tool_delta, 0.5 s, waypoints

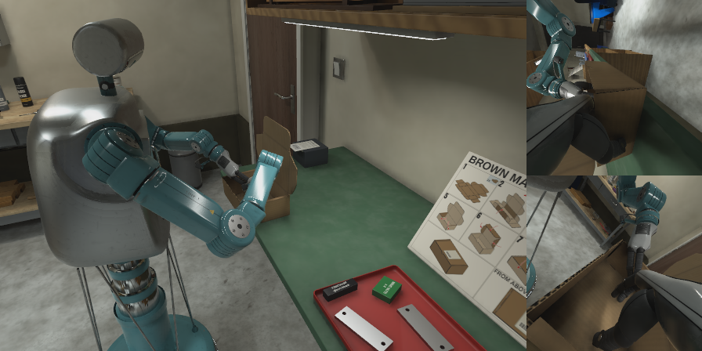R -44 628 1019, 8 100 4, -39 -1 92, 67, tips 15 6 124, 21 87 125, 4 89 125. L -88 610 1152, 66 69 28, -39 0 92, 16, tips 16 -35 121, 21 -68 124, 4 -64 124. Base. Camera 1496, -2 46 89, 100 5 0

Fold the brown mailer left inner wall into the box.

R502497514501501500502t500499500i500502500m500499500 L500503502500500500484t503470486i499526492m500520494 B500500500
